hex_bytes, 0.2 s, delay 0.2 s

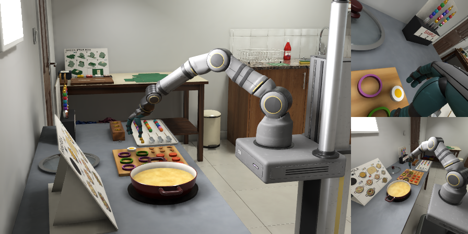R -175 515 1764, -1 100 0, -71 -1 70, 55, tips 13 6 105, 18 73 105, 4 73 105. Base. Camera 1424, 0 24 97, 100 0 0

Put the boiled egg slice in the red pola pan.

7D483C90F80A7F075E528800800800800800800800800800800800800
